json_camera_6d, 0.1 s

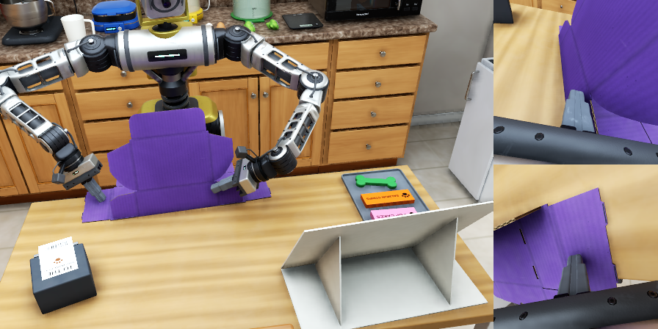R -423 94 1319, 46 77 44, -88 45 14, 0. L -85 65 1264, -86 37 36, 9 -57 81, 0. Base. Camera 840, -3 -82 -57
{"right": {"position": [-0.423, 0.094, 1.319], "rotation": [0.090, 0.451, -0.888, -0.882, 0.450, 0.140], "gripper": 0.000}, "left": {"position": [-0.085, 0.065, 1.264], "rotation": [-0.506, -0.730, -0.460, 0.091, -0.575, 0.813], "gripper": 0.000}, "base": [0.000, 0.000, 0.000]}

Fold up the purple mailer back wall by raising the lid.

{"right": {"position": [-0.423, 0.100, 1.323], "rotation": [0.091, 0.453, -0.887, -0.884, 0.447, 0.138], "gripper": 0.000}, "left": {"position": [-0.082, 0.083, 1.243], "rotation": [-0.471, -0.762, -0.445, 0.164, -0.571, 0.804], "gripper": 0.000}, "base": [0.000, 0.000, 0.000]}
